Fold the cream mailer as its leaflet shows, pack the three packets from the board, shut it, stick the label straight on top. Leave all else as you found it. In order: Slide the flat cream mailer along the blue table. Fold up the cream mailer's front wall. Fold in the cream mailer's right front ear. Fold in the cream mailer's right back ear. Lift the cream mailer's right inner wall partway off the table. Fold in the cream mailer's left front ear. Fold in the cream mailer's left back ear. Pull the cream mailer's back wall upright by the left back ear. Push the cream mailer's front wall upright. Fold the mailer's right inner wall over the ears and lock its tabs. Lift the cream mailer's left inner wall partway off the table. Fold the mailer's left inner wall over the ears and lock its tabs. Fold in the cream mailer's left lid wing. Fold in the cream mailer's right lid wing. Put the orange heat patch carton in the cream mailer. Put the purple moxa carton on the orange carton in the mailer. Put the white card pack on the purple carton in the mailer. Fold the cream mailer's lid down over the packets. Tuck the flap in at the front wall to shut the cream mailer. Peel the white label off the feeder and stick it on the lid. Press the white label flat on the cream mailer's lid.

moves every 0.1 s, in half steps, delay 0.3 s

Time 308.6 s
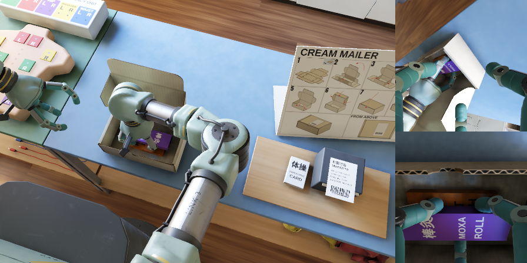C566 R457723341500600500431500573059t500464645i529513645m460521647e513644303 L407690347556582489424556533073t500545647i539478647m461478647e311630325

R501442496m502500499
R502426493t500498500i502503501m504499500
R503412489
R507402483m502499500
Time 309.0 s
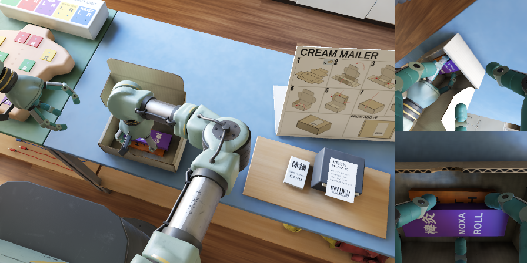C566 R457720341500600500431500573078t500455646i539521646m456525647e513643304 L407690347556582489424556533073t500545647i539478647m461478647e311630325

R524406470e537438491
R537420457
R536446462
R523470474
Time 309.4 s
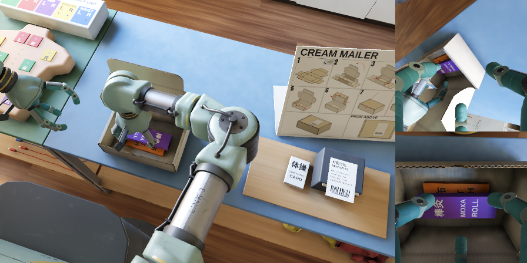C566 R457705339500600500431500573078t500453646i541524647m459524647e517631304 L407690347556582489424556533073t500545647i539478647m461478647e311630325

hold
hold
hold
hold
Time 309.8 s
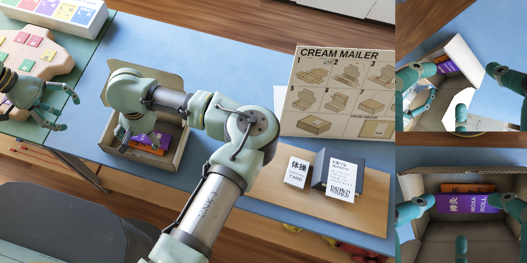C566 R462699335500600500432500573078t500453646i541524647m460523647e522627302 L407690347556582489424556533073t500545647i539478647m461478647e311630325

R535496462t500496500i503502500m496502500
R568494427500502500500t500487500i511506500m489506500
R597494399500504500500t500480500i518510500m482510500
R610494393501506502500t500483500
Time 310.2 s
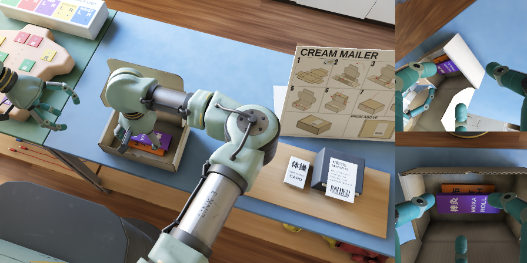C566 R462699334500600500431500573078t500453646i541524647m459523647e523627302 L407690347556582489424556533073t500545647i539478647m461478647e311630325

R618496401500506500500
R626496413500508500500
R636496431500508500500e595504373
R643496446500510500500
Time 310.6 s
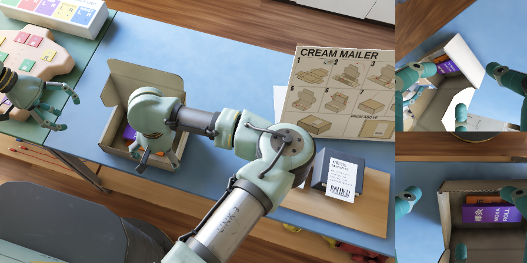C566 R476698321500600500433500574116t500434647i557533647m443533647e535625292 L407690347556582489424556533073t500545647i539478647m461478647e311630325

R651498460500510500500
R654500472499510498500
R656500484499510498500
R656502492499510498500
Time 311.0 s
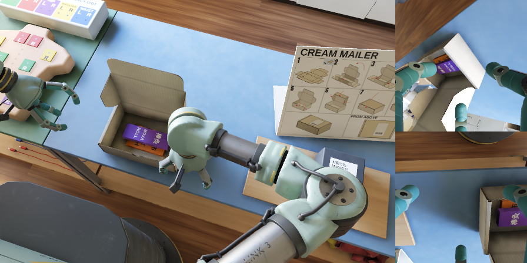C566 R500698310500600501437499577119t500432647i559534647m441534647e554625267 L407690347556582489424556533073t500545647i539478647m461478647e311630325

R656502503500510500500
R657504509500512500500
R657502515500512500500
R655504516500512500500
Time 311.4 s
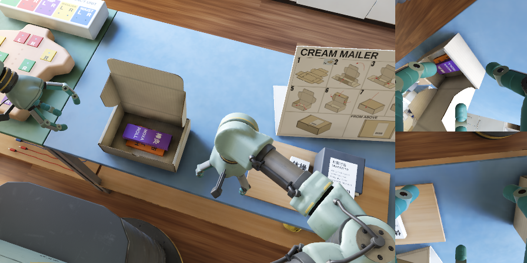C566 R521699308500600500441500580119t500432647i559534647m441534647e560625253 L407690347556582489424556533073t500545647i539478647m461478647e311630325

R651508517499510498500
R643514517499510498500
R626532514501508498500
R603552510
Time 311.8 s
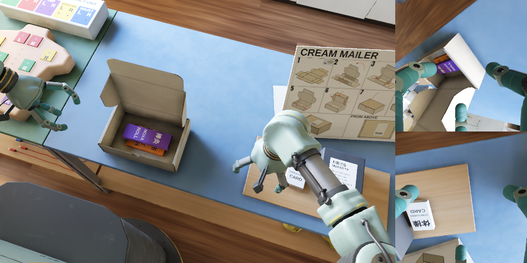C566 R545700310499600500446500584120t500432647i559534647m441534647e563625244 L407690347556582489424556533073t500545647i539478647m461478647e311630325

R577576506
R555588502
R534570500
R516542499
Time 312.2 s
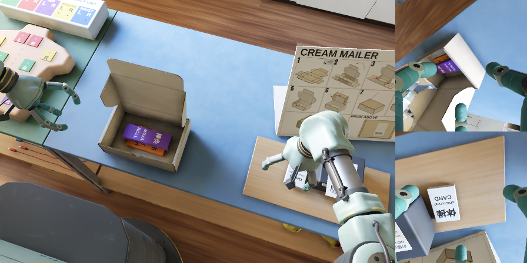C566 R565705313499600500449500586120t500432647i559534647m441534647e563627244 L407690347556582489424556533073t500545647i539478647m461478647e311630325

hold
hold
R499498498500502500500
hold
